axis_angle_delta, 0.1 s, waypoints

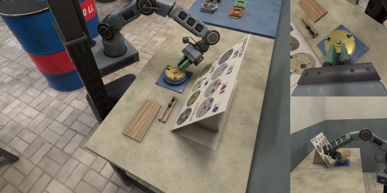R 232 -457 77, -81 6 -58, 8 100 0, 15. Base. Camera -248 -947 706, 28 54 -79, 85 -53 -5

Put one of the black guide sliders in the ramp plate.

position: 0.1 0.0 -0.3; rotation: -0.11 -0.64 0.76 0.6; gripper: 2.6
base: 0.0 0.0 0.0
